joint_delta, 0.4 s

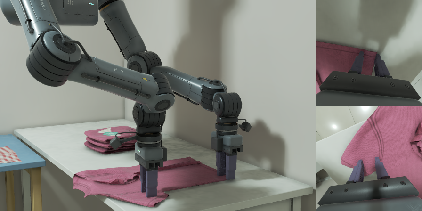R joints 37 34 -75 92 -70 -42 96, 354 -163 20, -1 0 -100, -60 80 0, 34. L joints 25 -4 -21 55 -29 -79 -84, 521 66 16, 0 0 -100, 73 -68 0, 34. Torso joints 549. Base. Camera 771 -1363 437, -30 94 -15, 95 31 0

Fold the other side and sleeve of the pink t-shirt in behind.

R503523507494513518468500 L499500500501500500500500 B500500500
